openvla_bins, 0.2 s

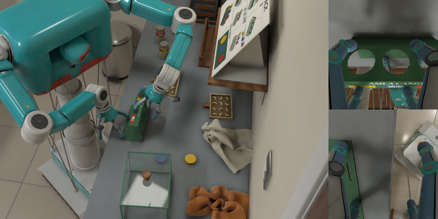R -213 76 1794, 24 65 72, -56 -51 65, 126, tips 0 -74 123, 72 0 123, 0 72 123, -73 0 123. L -72 -17 1739, -41 53 74, 51 81 -30, 106, tips 0 60 123, 59 0 123, 0 -60 123, -60 0 123. Base. Camera 1419, 0 -64 -76

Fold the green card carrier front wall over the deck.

128 129 129 128 128 128 255 128 128 128 128 128 128 128 128 128 127 128 128 128 128 128 128 128 128 213 128 128 128 128 128 128 128 128 128 128 128 128 128 128 128
